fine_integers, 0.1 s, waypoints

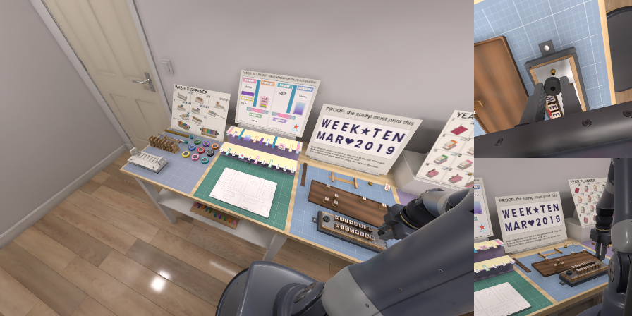R 397 -259 69, 1 0 -100, -100 5 -1, 23. Base. Camera 16 181 686, 65 24 -72, 35 -94 0
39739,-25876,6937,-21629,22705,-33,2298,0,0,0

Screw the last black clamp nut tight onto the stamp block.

39467,-26581,6270,-21619,22711,-33,0,-11,15,1
